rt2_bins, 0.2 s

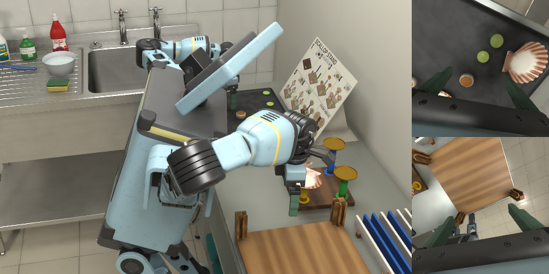R 333 -274 1190, 0 0 -100, 0 -100 0, 110. L 183 596 980, 1 -1 -100, -35 94 -1, 110. Base. Camera 154 -1362 2092, -3 83 -55, 100 2 -1

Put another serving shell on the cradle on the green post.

0 128 128 128 128 128 128 0 105 158 123 127 127 139 0 128 128 128
